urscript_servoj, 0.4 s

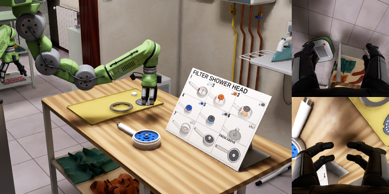R joints 58 19 31 68 105 165 33, 355 -615 89, -1 0 -100, 97 25 -1, 29, tips 18 -22 131, 18 23 131, -18 23 131, -18 -23 131. L joints 15 -18 63 70 116 153 -94, 463 291 57, -1 0 -100, 96 -26 -1, 126, tips 18 74 147, 18 -74 147, -18 -74 147, -18 74 147. Torso joints 707. Base. Camera -1182 -1290 806, 84 38 -38, 41 -91 0
servoj([1.0051, 0.3276, 0.5496, 1.1882, 1.8249, 2.8838, 0.5712]) # right
rq_move(197) # right
set_thumb([0.018, -0.022, 0.131]) # right
set_index([0.018, 0.023, 0.131]) # right
set_middle([-0.018, 0.023, 0.131]) # right
set_ring([-0.018, -0.023, 0.131]) # right
servoj([0.2541, -0.3111, 1.0922, 1.2210, 2.0218, 2.6691, -1.6407]) # left
rq_move(0) # left
set_thumb([0.018, 0.074, 0.147]) # left
set_index([0.018, -0.074, 0.147]) # left
set_middle([-0.018, -0.074, 0.147]) # left
set_ring([-0.018, 0.074, 0.147]) # left
set_torso([0.707])
set_base([0.000, 0.000, 0.0000])

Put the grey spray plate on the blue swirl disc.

servoj([1.0010, 0.3407, 0.5303, 1.1904, 1.8326, 2.8747, 0.5842]) # right
rq_move(196) # right
set_index([0.018, 0.022, 0.131]) # right
servoj([0.2506, -0.2973, 1.0820, 1.2128, 2.0235, 2.6652, -1.6336]) # left
set_base([-0.003, 0.001, -0.0009])
